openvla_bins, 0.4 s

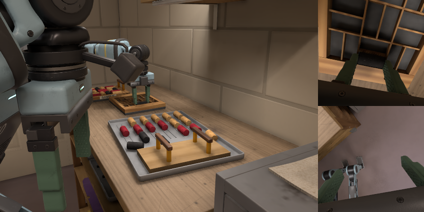R -112 81 338, 2 95 30, 3 30 -95, 110. L -78 -25 1183, 2 95 30, 89 -15 42, 48. Base. Camera 369, -2 -95 -30

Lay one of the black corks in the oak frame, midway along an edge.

128 128 128 128 128 128 255 128 128 128 128 128 128 140 128 128 128
